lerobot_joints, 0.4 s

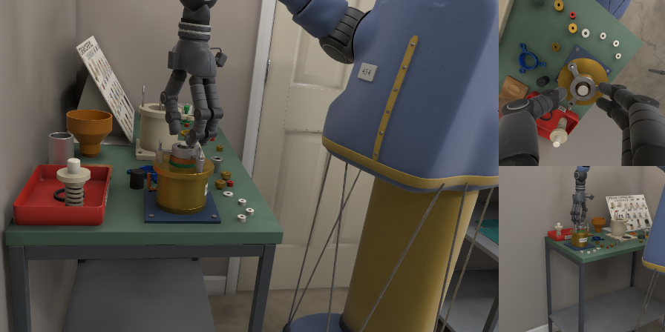R joints 124 21 -116 114 -65 23 79, 666 -19 169, 0 0 -100, -22 98 0, 53, tips 0 -38 176, 15 37 178, -15 38 178. Torso joints 626. Camera 1015 742 400, -53 -78 -33, -85 52 13
{"j1.pos": 124.4, "j2.pos": 20.9, "j3.pos": -116.4, "j4.pos": 114.3, "j5.pos": -65.3, "j6.pos": 23.5, "j7.pos": 78.5, "grip.pos": 35, "thumb_x.pos": 0.0, "thumb_y.pos": -38.4, "thumb_z.pos": 176.2, "index_x.pos": 15.2, "index_y.pos": 37.3, "index_z.pos": 177.9, "middle_x.pos": -15.2, "middle_y.pos": 37.6, "middle_z.pos": 178.1, "t1.pos": 625.7}

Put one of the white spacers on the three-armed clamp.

{"j1.pos": 125.2, "j2.pos": 20.9, "j3.pos": -116.1, "j4.pos": 114.0, "j5.pos": -65.7, "j6.pos": 24.6, "j7.pos": 78.3, "grip.pos": 35, "thumb_x.pos": 0.0, "thumb_y.pos": -38.2, "thumb_z.pos": 176.2, "index_x.pos": 15.2, "index_y.pos": 37.5, "index_z.pos": 177.9, "middle_x.pos": -15.2, "middle_y.pos": 37.2, "middle_z.pos": 178.1, "t1.pos": 625.2}
